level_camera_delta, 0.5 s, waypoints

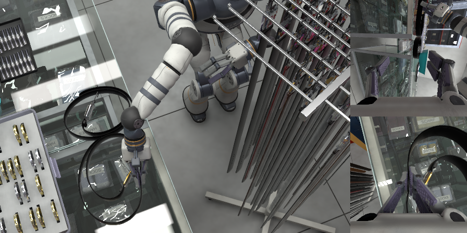R -132 1525 473, 4 85 -52, -100 1 -7, 3. L 90 1504 826, -83 31 -46, -27 -95 -15, 91. Camera 1559, -1 91 41, 100 1 0

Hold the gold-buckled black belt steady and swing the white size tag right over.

R495500496499500500535 L500500500501500500500
